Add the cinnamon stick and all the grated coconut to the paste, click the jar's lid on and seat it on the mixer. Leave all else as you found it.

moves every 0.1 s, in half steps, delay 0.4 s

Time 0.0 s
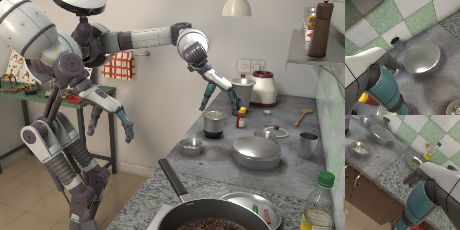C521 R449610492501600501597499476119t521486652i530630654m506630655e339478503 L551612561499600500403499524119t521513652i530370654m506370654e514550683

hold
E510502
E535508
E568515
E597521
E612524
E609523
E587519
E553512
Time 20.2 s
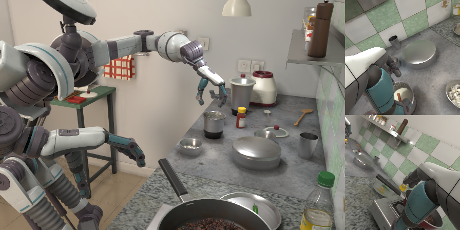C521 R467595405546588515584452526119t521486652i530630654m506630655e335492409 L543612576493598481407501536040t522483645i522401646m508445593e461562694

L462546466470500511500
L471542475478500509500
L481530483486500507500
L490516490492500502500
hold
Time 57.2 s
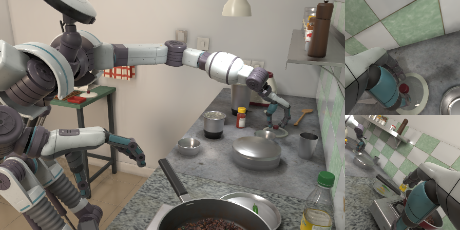C521 R467595405545588515584452526119t521486652i530630654m506630655e335492408 L627643595500600500401500484038t522471653i530413655m506413655e504570651

Lt500491500i500509500m500509500
Lt500489500i500511500m500511500
Lt500497499i500502499m500501499
Lt501489497i500507497m500503498
Lt502481494i500512496m500504498
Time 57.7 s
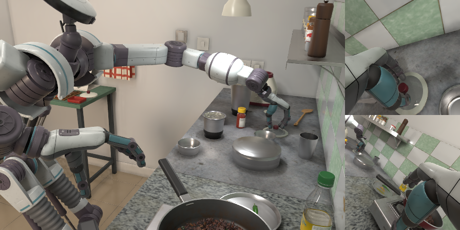C521 R467595405546588515584452526119t521486652i530630654m506630655e335492408 L627644595500600500401500484034t522469653i530415655m506415655e504570651

Lt502479494i500515496m501507498
hold
Lt502479493i499516495m501507498
Lt502478493i499516495
Lt502478492i499517494m500508497
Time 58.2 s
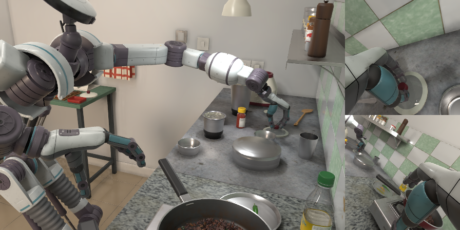C521 R467595405546588515584452526119t521486652i530630654m506630655e335492408 L627644595500600500401500484017t522460652i530422654m506423653e504570651

Lt502477492
hold
L500498500t503477492
L500488500
L500476500
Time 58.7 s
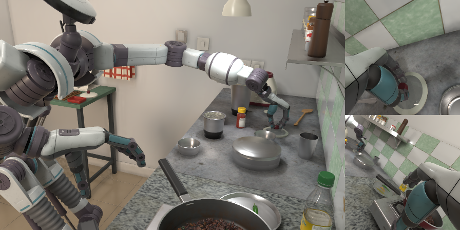C521 R467595405546588515584452526119t521486652i530630654m506630655e335492408 L627644595500600500401500484015t522459652i530424654m506424654e504570651

L500470500
L500472500e498482502
L500484500
hold
hold
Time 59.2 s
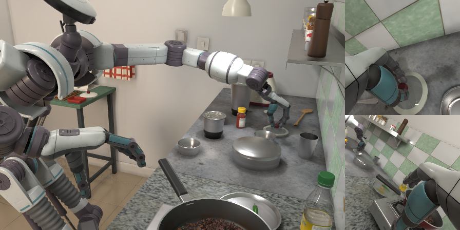C521 R467596405545588515584452526119t521486652i530630654m506630655e335492408 L627641595500600500401500485015t522459652i531424654m506425654e504569651

hold
hold
L494480500
L486460501
L476432501
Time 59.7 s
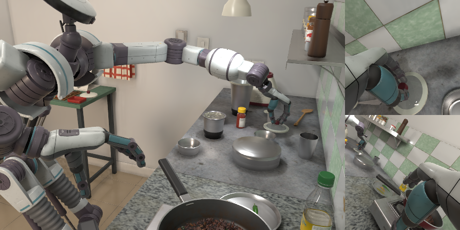C521 R467596405546588515584452526119t521486652i530630654m506630655e335492408 L627638595500600500401500485015t522459652i531424654m506425654e504567651

L464418500e481458529
L450408496e476452535
L434414493e472458539
L419428490e464466546
L409444486e462472546
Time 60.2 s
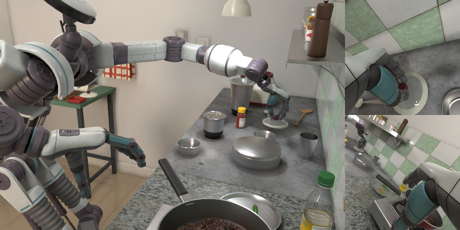C521 R467596405545588515584452526119t521486652i530630654m506630655e335492408 L624630595500600500401500485015t522459652i531424654m506425654e502564654

L401462483e460480546
L395478479e462486542
L393492479e462496542
L391500479e464498538
L389510481e466500534
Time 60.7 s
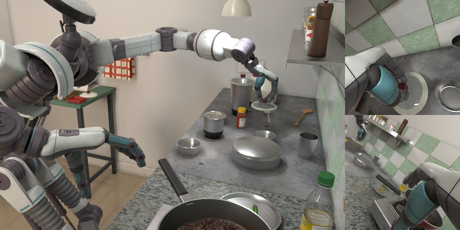C521 R467595405546588515584452526119t521486652i530630654m506630655e335492408 L606608593501600500401501485015t522459652i531424654m506425654e493554666

L393506481e467498530
L395514485e467504532
L403510488e471504525
L426504495e479502517
L454494500e484496511
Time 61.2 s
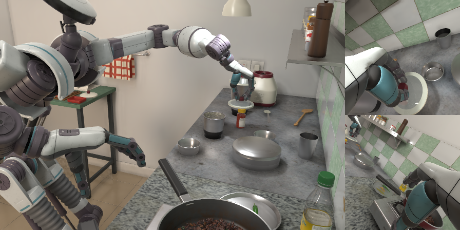C521 R467595405546588515584452526119t521486652i530630654m506630655e335492408 L577606587502600500401502485015t522459652i531424654m506425654e482552678

L476504499e494500504
L494500498
Lt504478492m501509496
hold
hold
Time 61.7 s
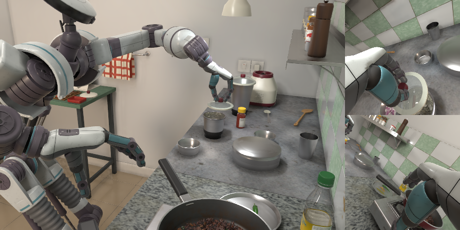C521 R467595405546588515584452526119t521486652i530630654m506630655e335492408 L554607585501600500401501485015t522459652i531424654m506425654e475553684

hold
hold
hold
L490512498
L482526499
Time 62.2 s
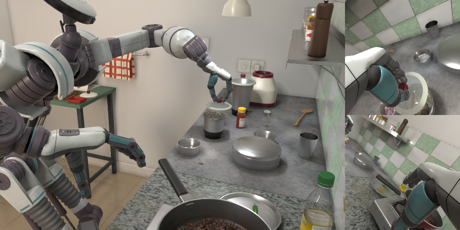C521 R467595405546588515584452526119t521486652i530630654m506630655e335492408 L554607585500600500401500485015t523459652i531424654m506425653e474552684

L480532499
L482530499
L488526499
L496520500
L500518500
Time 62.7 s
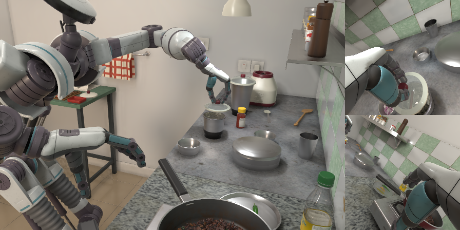C521 R467596405545588515584452526119t521486652i530630654m506630655e335492408 L552610585500600500401500485015t523459652i531424654m506425653e474554685

L500520500
L500520500
L500518500e502500498
L498518500
L498524498
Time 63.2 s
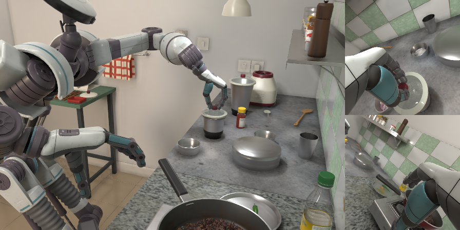C521 R467595405546588515584452526119t521486652i530630654m506630655e335492408 L549617585500600500401500485015t523459652i531424654m506425653e473557686

hold
L498522500500500502500t501476492m500507498
hold
hold
L500514498
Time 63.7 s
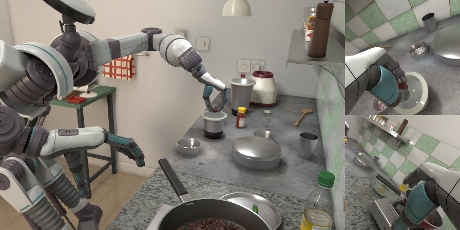C521 R466595405546588515584452526119t521486652i530630654m506630655e335492408 L549619585501600500401501484014t523459652i530424654m506425653e473557686

L500506498
L498496500
L498488498
L500480498t502479493i499515495m500506498
L500476500t502478492m500506497
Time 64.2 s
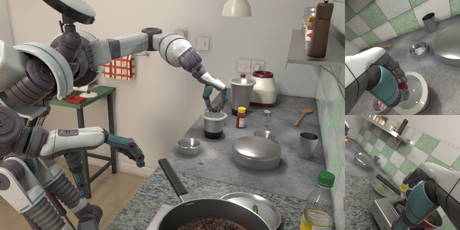C521 R466596405546588515584452526119t521486652i530630654m506630655e335492408 L549619585501600500401501484014t522459652i530423654m506425654e473557686

L498484500
hold
L500494500t502479493
hold
hold
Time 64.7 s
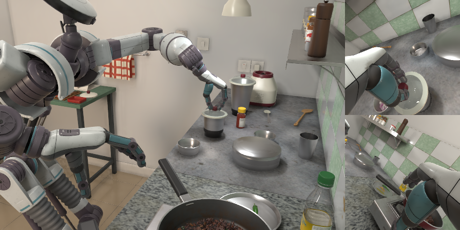C521 R467595405546588515584452526119t521486652i530630654m506630655e335492408 L549617585500600500401500484015t522459652i530423654m505425654e473557686

hold
hold
L500502500
L500510500
L500512500
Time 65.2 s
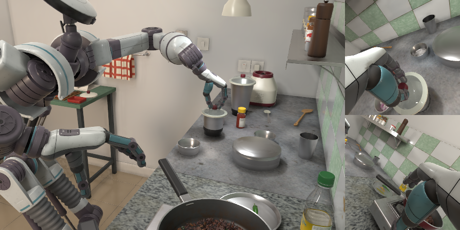C521 R467595405545588515584452526119t521486652i530630654m506630655e335492408 L549616585500600500401500484015t522459652i530423654m505425654e473556686

L500512498t502484495i499511496m501505498
L500506498t500495499i500504499m500502500
L498500500t500501500i500499500m500499500
hold
Li500499500m500499500
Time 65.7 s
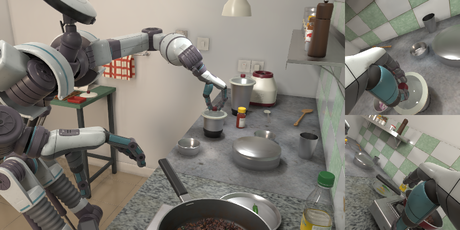C521 R467595405545588515584452526119t521486652i530630654m506630655e335492408 L549618585500600500401500484015t522459652i530423654m505425654e473557686

Lt500500499i500499500m500499500
Lt500502500i500497500m500497500
Lt500506500i500494500m500493500
Lt500507500
Lt500505500i499497500
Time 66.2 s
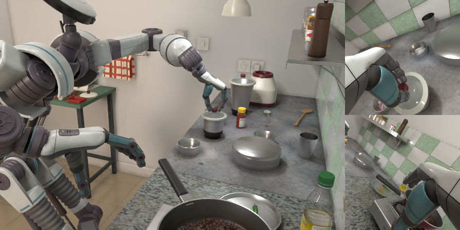C521 R467595405546588515584452526119t521486652i530630654m506630655e335492408 L549619585500600500401500484019t522462653i530421655m505423654e474558686

hold
hold
hold
hold
hold
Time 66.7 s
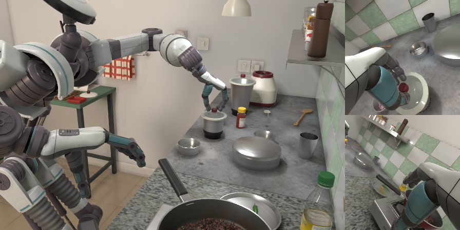C521 R467595405546588515584452526119t521486652i530630654m506630655e335492408 L549619585500600500401500484032t522468653i530416655m505417654e473558686

L500482500t500504500i500496500m501495500e500486498
L500464502496502500500t500502500i500498500m501497500e490480504
L500454508486508501500t500505500i500495500m500494500
L501456516478512501500t500507501i500493500m500493500
L501464522470516501500t500510501i500490500m500490500
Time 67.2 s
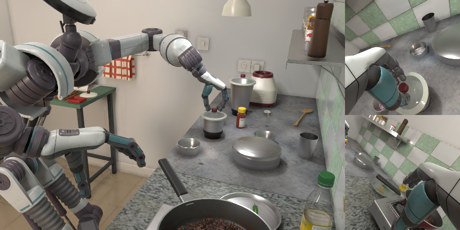C521 R467595405546588515584452526119t521486652i530630654m506630655e335492408 L549619585500600500401500484032t522469653i530416655m505416654e473558686

L503474526466516502500t500511500i500489500m500489500
L505480528466516502500t500512500i500489500m500489500
L505484526466518502500t500512500i500489500m500489500
L505488530464516504500t500512500i500489500m500489500
L506492534464514504500t500511500i500489500m500489500
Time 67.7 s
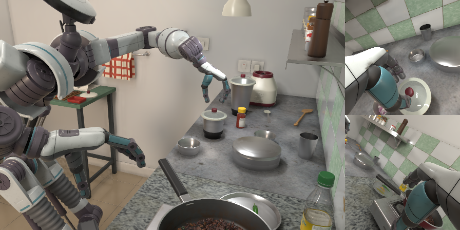C521 R467596405546588515584452526119t521486652i530630654m506630655e335492408 L549608586499599486400498493050t522477653i530407655m506407654e464556692

L506500540462512504500t500511500i500489500m500489500
L506510542462512504500t500512500i500489500m500489500
L508524546462508504500t500512500m500489500
L508538546462506506500t500511499i500490499m500489500
L506558544460502504500t500508499i500491499m500491500
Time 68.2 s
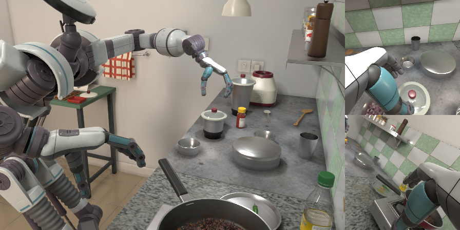C521 R467596405546588515584452526119t521486652i530630654m506630655e335492408 L550603593492590457401496509084t521494653i530389655m506389654e447561701

L504576538462496504500
L499590530466490504500
L497592518470490501500
L496574510478490501500
L498550506486492501500e500508500
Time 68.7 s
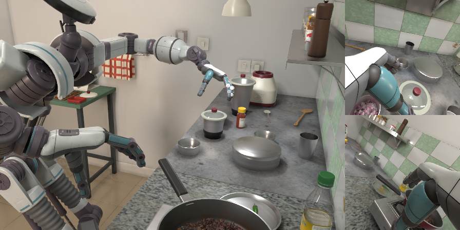C521 R467595405546588515584452526119t521486652i530630654m506630655e335492408 L552610603485569429402498518119t521512652i530373654m506372655e436567705

L500522502
L500506498
hold
hold
hold
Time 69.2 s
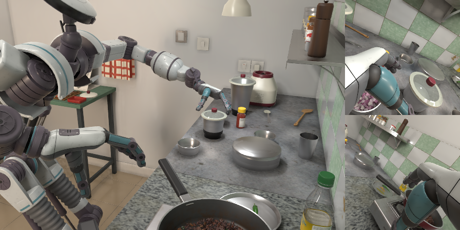C521 R467595405545588514584452526119t521486652i530630654m506630655e335492408 L552629608491550414401500511119t521514652i530370653m506370654e434572706

hold
hold
L499506486
L497514472
L496522458
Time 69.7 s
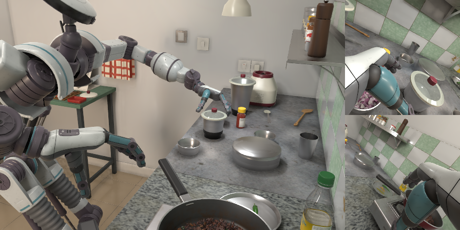C521 R467595405546588515584452526119t521486652i530630654m506630655e335492408 L552630607491550414401500510119t521514652i530370653m506370654e434572706

L498526448
L495526444e522522491
L494524446e518528491
L496520458e518520491
L496516466t500495502i500505501m500502500e516512493
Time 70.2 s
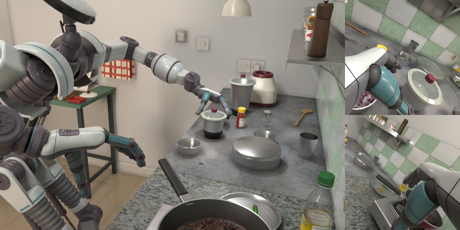C521 R467595405546588514584452526119t521486652i530630654m506630655e335492408 L551633602491550414401500510119t521514652i530370653m506370654e436574705

L497510476t500491502i500508501m500505500e514508493
L497510480t500489501i500511501m500509500e512502495
L499504488t500489500i500510500m500510500
Lt500503500i500510500m500511500
Li500510500m500511500
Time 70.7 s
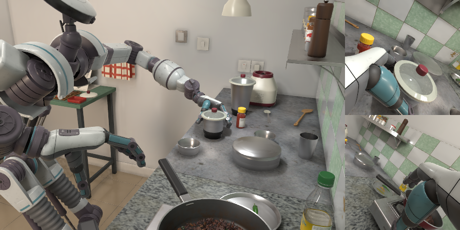C521 R467596405545588514584452526119t521486652i530630654m506630655e335492408 L550639589491550414401500510119t521513652i530371654m506370654e442579703

Li500498500m500511500
Lm500511500
Lt501500500i500501500m500499500
Lt501489503i500511501m500502500
Lt501478503i500518500m500504499
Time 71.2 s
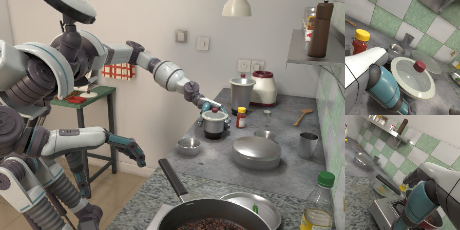C521 R467596405545588515584452526119t521486652i530630654m506630655e335492408 L550640586491550414401500510101t521507654i530386654m506385654e444579702

Lt501471503i500519499m500509499
Li500517499
Lt500478500i500518499m500509499
L500498502t500478500
L500484502m500509499
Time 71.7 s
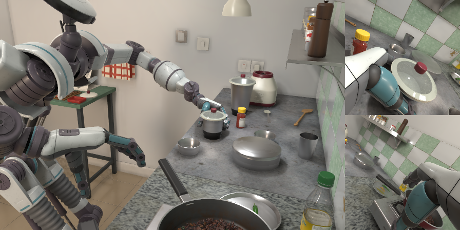C521 R467595405546588515584452526119t521486652i530630654m506630655e335492408 L550640587491550414401500510091t522502655i530391655m506391654e444579702

L502468502t501477500i500519499m500509499
L506446508500498498500
L511430518500496500500
L520414533500490500500m500510499
L530406545500486500500
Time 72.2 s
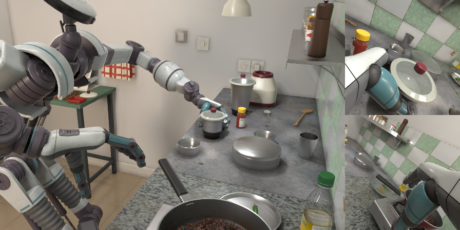C521 R467596405545588515584452526119t521486652i530630654m506630655e335492408 L550639587491550414401499510085t519498655i530393655m506393654e443579702

L534406552500486500500
L537408556500484500500
L537412556500482500500
L539414558500482498500
L541416560500482498500e486480507
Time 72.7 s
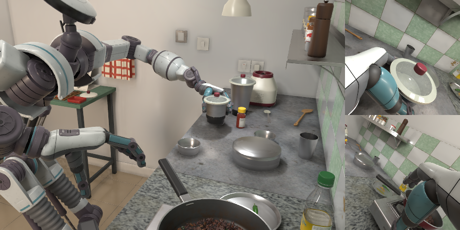C521 R467595405546588515584452526119t521486652i530630654m506630655e335492408 L555620593497550413400500503085t519499654i530394655m505394654e439571705

L543418566500480500500
L545422570500478500500
L547430574500478500500
L549440574500476500500
L552446578500474498500
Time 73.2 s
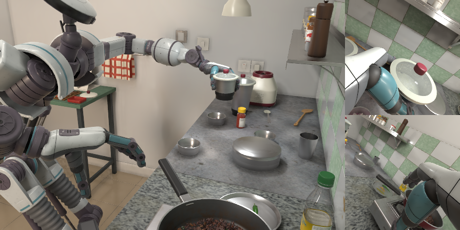C521 R467596405546588515584452526119t521486652i530630654m506630655e335492408 L566597609511550414401500488085t519499654i530394655m505394654e433566706

L554454580502474498500
L556460584502474500500
L558468585500474500500
L558478585500472498500e520490495
L560488585502472498500e522486493
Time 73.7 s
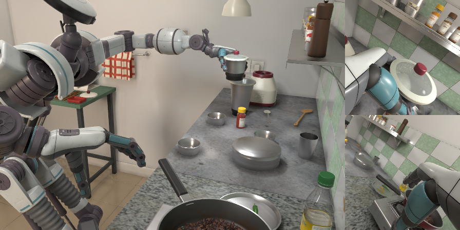C521 R467595405546588514584452526119t521486652i530630654m506630655e335492408 L580579629529550418406500467085t519499654i530394655m505394654e433563707

L560494587502470500500
L560504587500470500500
L560508585500472500500
L560514585502472500500
L560516585502472498500e539494484
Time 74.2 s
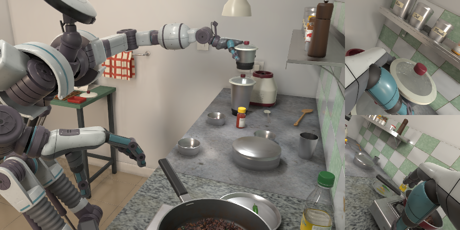C521 R467595405546588514584452526119t521486652i530630654m506630655e335492408 L596572653548550428417500445085t519499654i530394655m505394654e438561705

L560520583502470498500e545494480
L558520583502470500500e547496478
L560520581502472500500e555500473
Re500500500 L560522581502472500500e559502469
L558518579502472500500e560502465
